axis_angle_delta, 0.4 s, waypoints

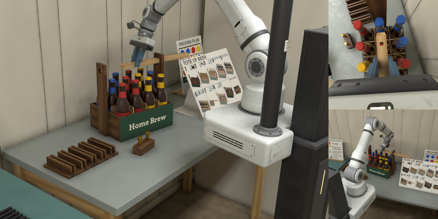R 657 115 288, -1 42 -91, 100 1 0, 23. Base. Camera -741 1153 733, 71 -61 -35, -65 -76 2

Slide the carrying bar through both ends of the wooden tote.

position: -0.6 8.8 0.0; rotation: -0.24 -0.24 0.94 1.0; gripper: 0.0
base: 0.0 0.0 0.0
